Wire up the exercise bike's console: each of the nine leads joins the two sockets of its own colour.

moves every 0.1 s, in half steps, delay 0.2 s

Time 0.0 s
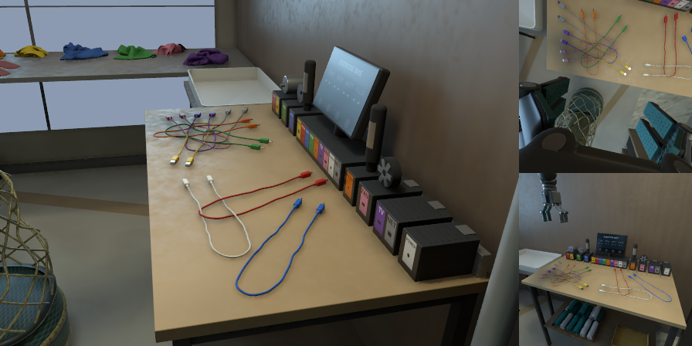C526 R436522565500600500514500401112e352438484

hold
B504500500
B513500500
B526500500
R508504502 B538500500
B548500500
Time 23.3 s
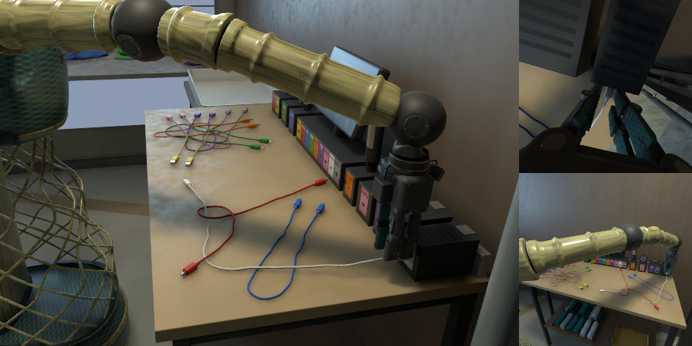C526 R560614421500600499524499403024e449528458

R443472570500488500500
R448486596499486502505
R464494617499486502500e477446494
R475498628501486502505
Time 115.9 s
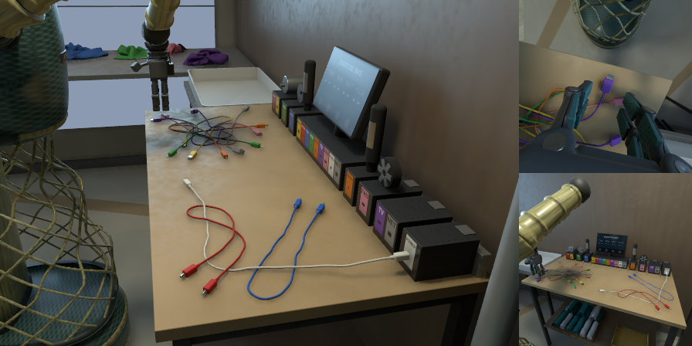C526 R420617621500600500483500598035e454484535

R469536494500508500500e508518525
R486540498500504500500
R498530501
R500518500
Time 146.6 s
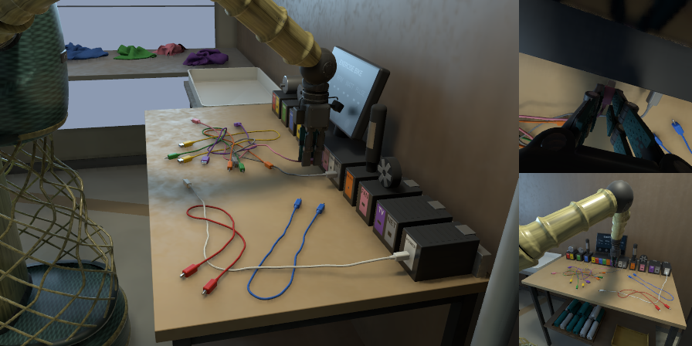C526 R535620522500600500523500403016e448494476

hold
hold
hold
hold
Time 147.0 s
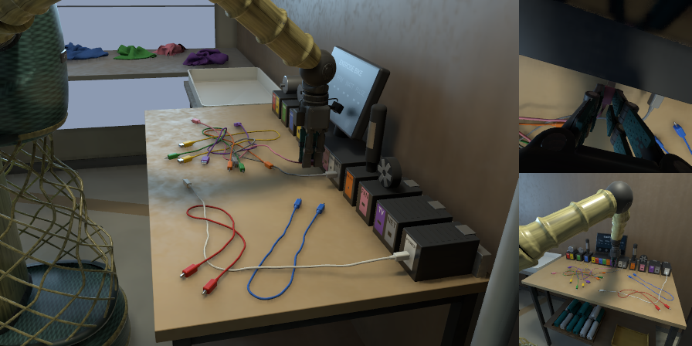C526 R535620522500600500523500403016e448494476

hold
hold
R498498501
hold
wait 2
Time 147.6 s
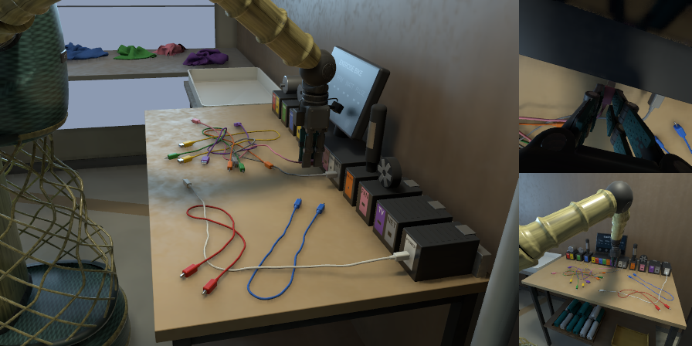C526 R535620522500600500523500403016e448494476

R502498501
R505496503
R507496504
R509498504
R511500505
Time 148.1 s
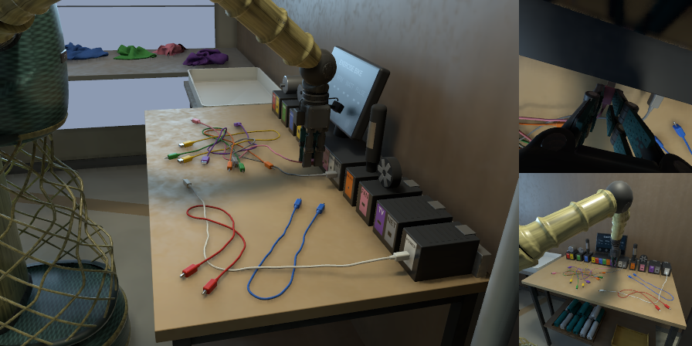C526 R536619522500600500523500403016e448494476

R513500505
R519498505
R523500506
hold
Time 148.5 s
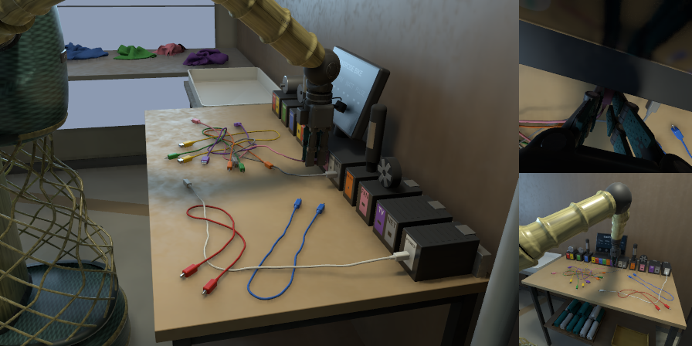C526 R538619522499600500522500403016e450496478

hold
R509500504
R501500502
hold
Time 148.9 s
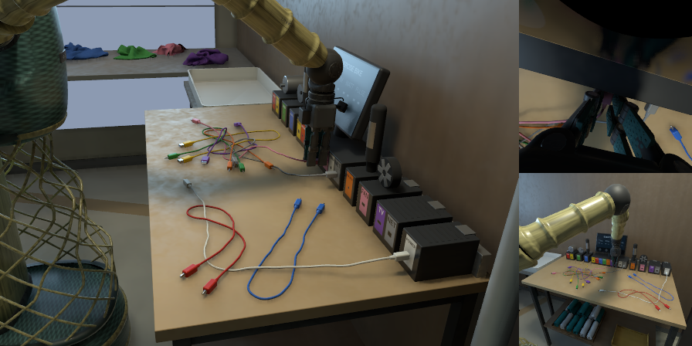C526 R538619522498600499523500403016e450496479

R499498502
hold
hold
hold
R501498502
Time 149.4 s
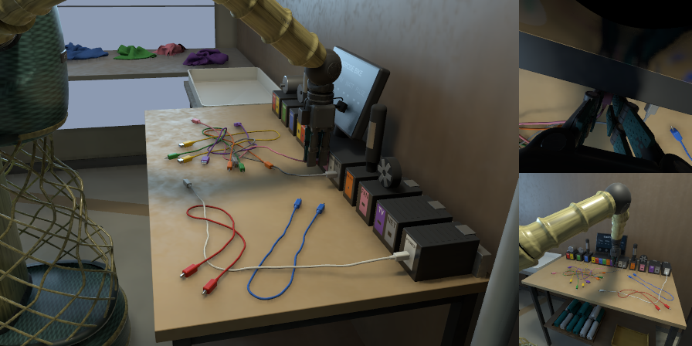C526 R538619522500600500522500403016e450495478

R505498503
R509498504e504510499
R515498506
R521500506
R521500506
hold
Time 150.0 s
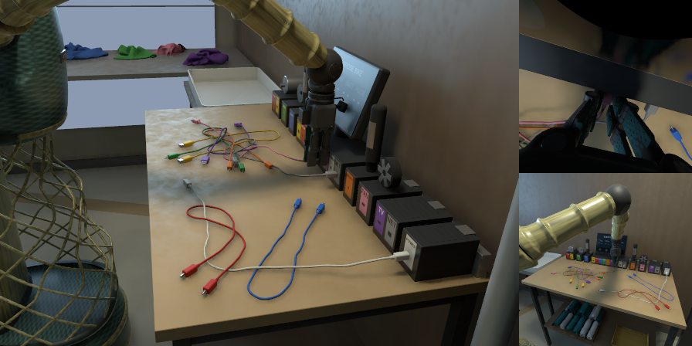C526 R539619523498600500523500403016e450497478

R508500502
R499500502
R498500501
R498498501
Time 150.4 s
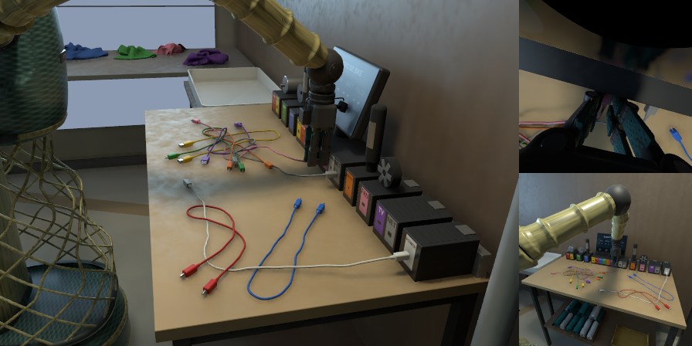C526 R539619523500600500522500403016e450496478

hold
hold
R499498502500498500510
R499498502500498500509
hold
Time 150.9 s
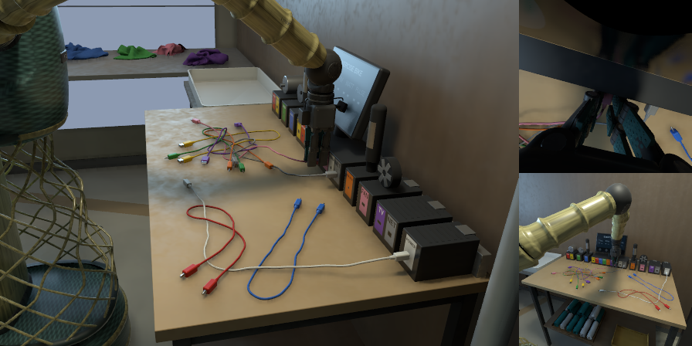C526 R539619523500600500522500403016e450496478

hold
R498490499
R494474500
R481458501500510500500
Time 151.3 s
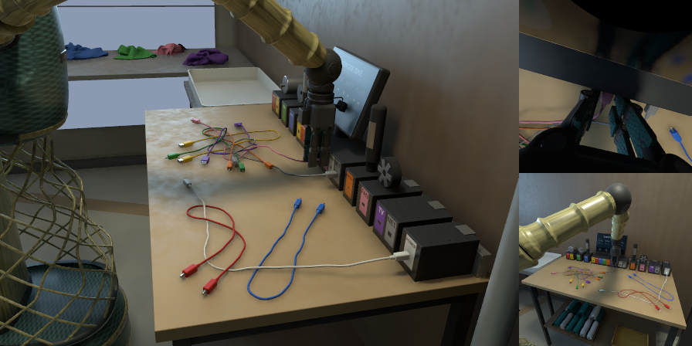C526 R538619523500600500523500403025e449495477

R462448503500528500503e470450488
R441452505500548500507e463436492
R419468508500570500500e461424506
R414486519499584502510e466424526
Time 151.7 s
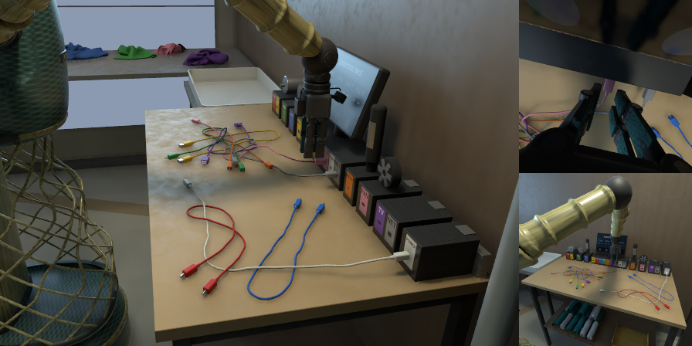C526 R533610523501600500509500400031e443485476

R425496534499588502500e479432550
R437504544499586502511e488442569
R446512550499586502500e495450583
R455524544499570502503e504470580
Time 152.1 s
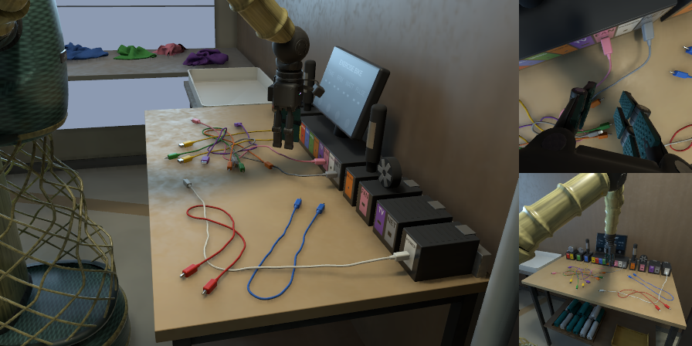C526 R516608528501600501450501413045e438469485

R471538534499544502500e514492559
R483538518500522500500e516508533
R492524506
R498508501
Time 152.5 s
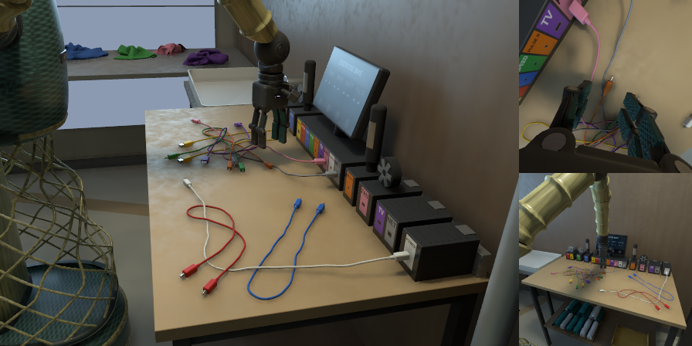C526 R508614536500600500418500443056e440466499

hold
hold
hold
hold
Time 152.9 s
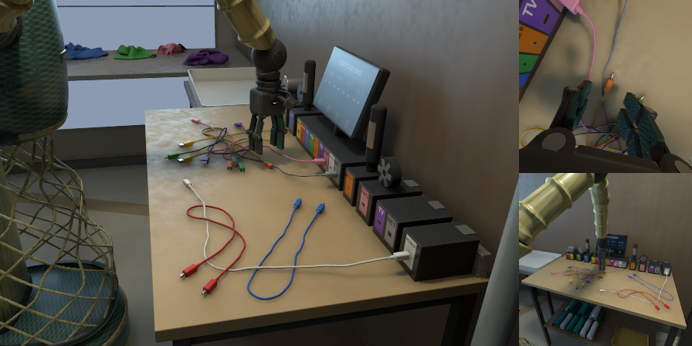C526 R507616536500600500417500445056e440467499

hold
hold
R500512500499502502466
R501526498499506502464
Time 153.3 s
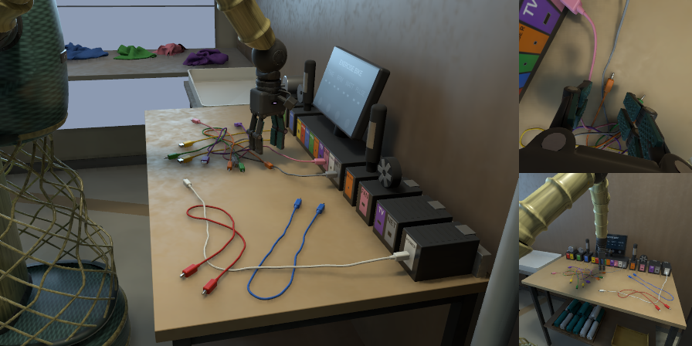C526 R507616537500600500417500444056e440467499

R501542496500508500500
R501548498501506498500
R498538499
R498522499500502500500
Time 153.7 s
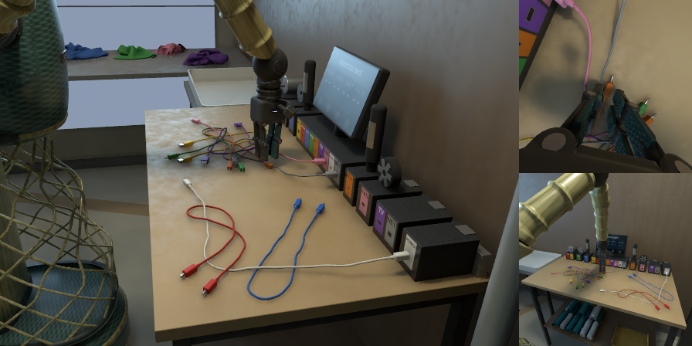C526 R508624536500600500414500448020e444471501

R500508500
hold
hold
R500504500500500500481
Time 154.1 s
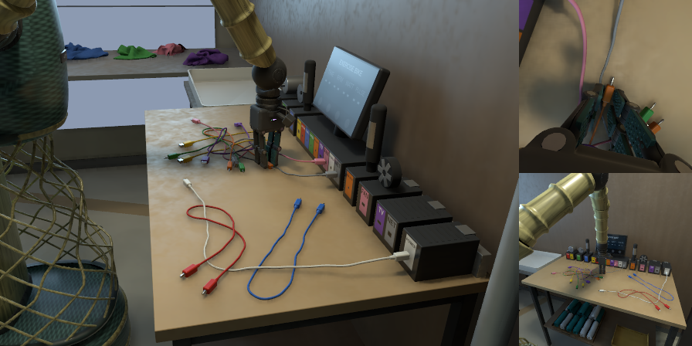C526 R507626536500600500414500449019e445472502

hold
hold
hold
hold
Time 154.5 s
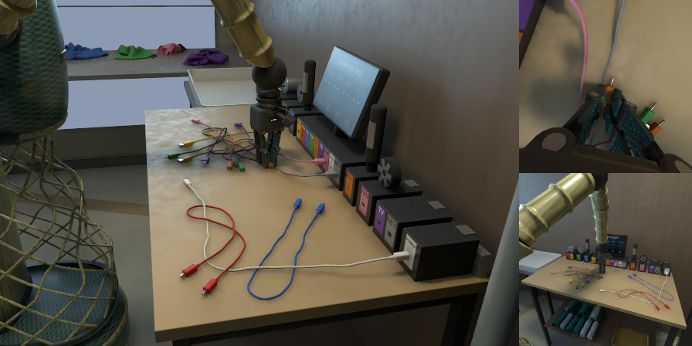C526 R508626536501600500414501449012e445472503

hold
R498486499e494494490
R499464498499498502500e484482483
R501430498500490500500e469464475
R500412500500478500500e461458467
R502428501500456500500e470476455
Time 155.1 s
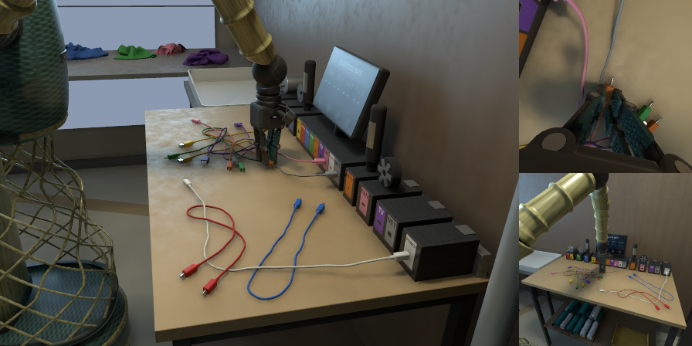C526 R508622535500600500415500448012e441468499

R506462500499434502500e487506445
R518488501499422502500e504532443
R532500504500416500500e515546448
R547502510500414500500e523556458
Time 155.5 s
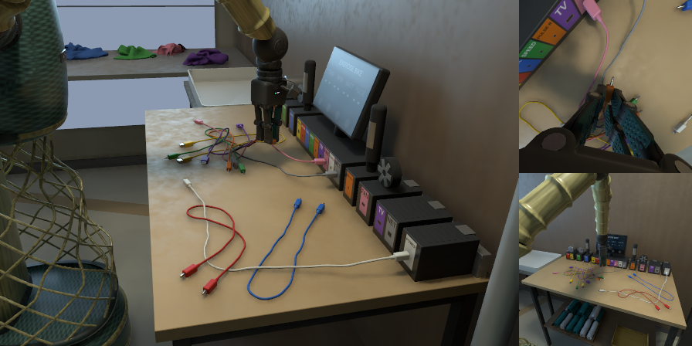C526 R509609536500600500440500420012e438468489

R559504513500416500500e530562471
R566516515500424500500
R565528513502438499500
R545540510502464499500
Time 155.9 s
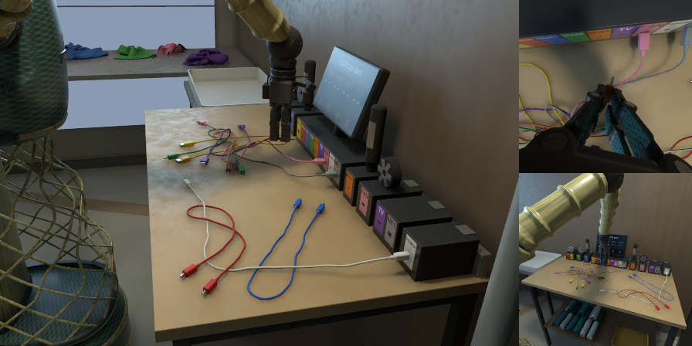C526 R520610538499600499499499400012e444481483

R525544507501486498500
R511532505
R503514503
R499504502
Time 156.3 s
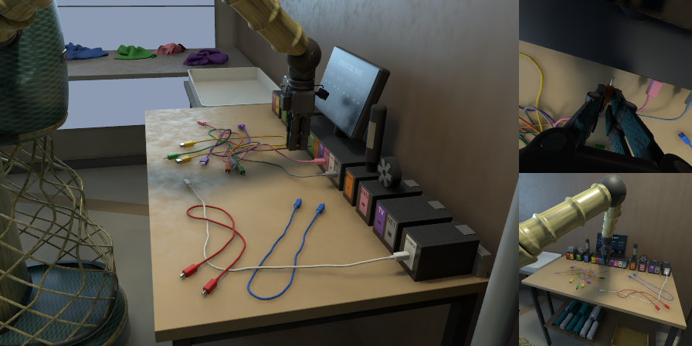C526 R529619539500600500523500403012e450490485

Re500506494
hold
hold
hold
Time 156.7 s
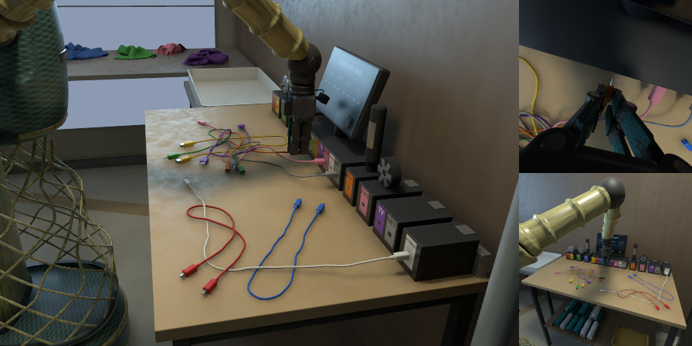C526 R529619539500600500522500402012e450491484

hold
R503498503
R507498504
R509500504
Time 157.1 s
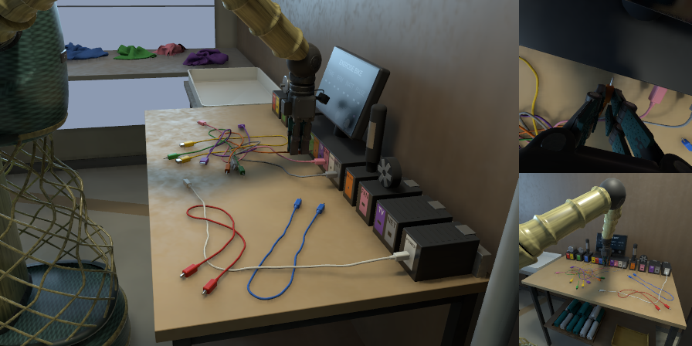C526 R529619540500600500522500403012e450491484

R510500503
R512498503
R513498505
hold
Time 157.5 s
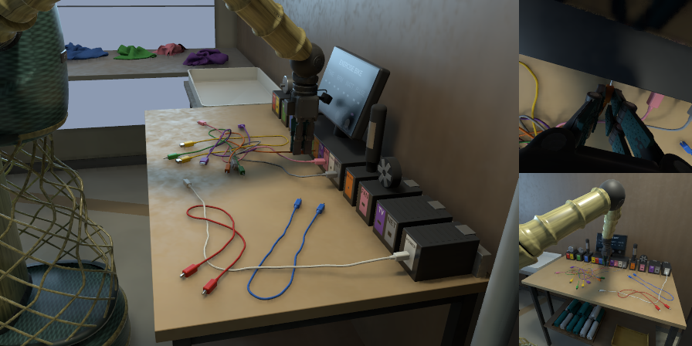C526 R531619540499600500522500403012e451492486

hold
hold
R512498503
R519498505
R523498506
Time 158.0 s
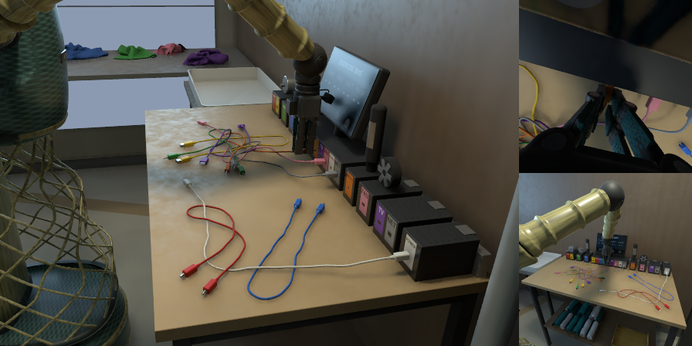C526 R532619540499600500522500403012e452493487

R523498506
R521500506
R514500504
R506500502
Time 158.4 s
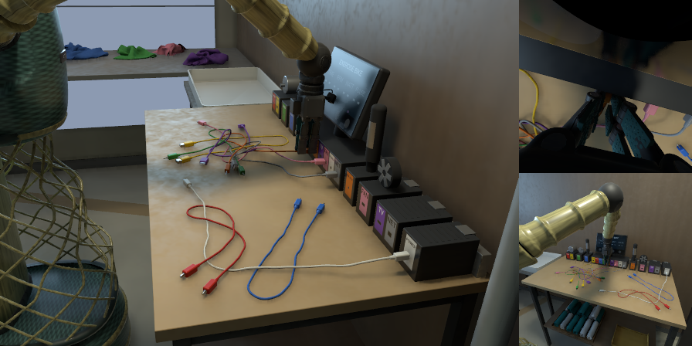C526 R534619541498600499522500403012e453494488

R496500499
R496498499
R496498499
hold
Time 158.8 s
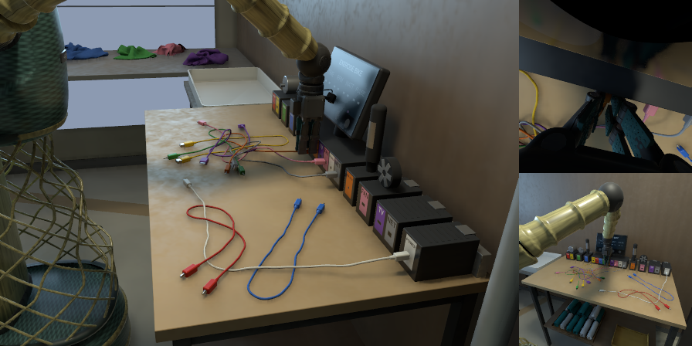C526 R534619541500600500522500402012e452493488

hold
R498498501500498500510
R496498501500498500509
hold
hold
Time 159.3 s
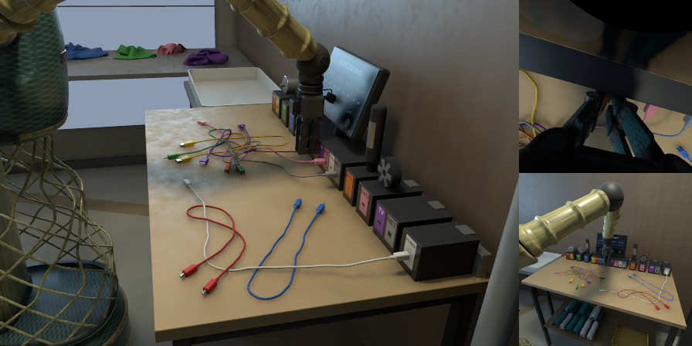C526 R534619541500600500523500403021e452493487

R500492500
R498480499
R495460497e486482484
R493442488
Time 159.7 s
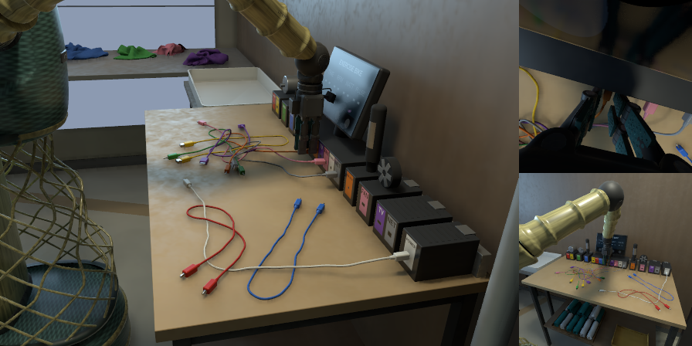C526 R534617541500600500523500403021e451491487

R498442467500500500503
R507464440
R515492425e487510455
R519516428e495524462
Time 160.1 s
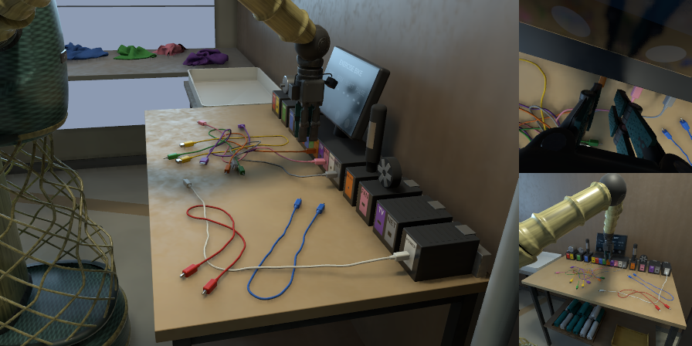C526 R533607534500600500523500403024e446487480

R517534449e504530476
R514546477
R509544496
R503534503
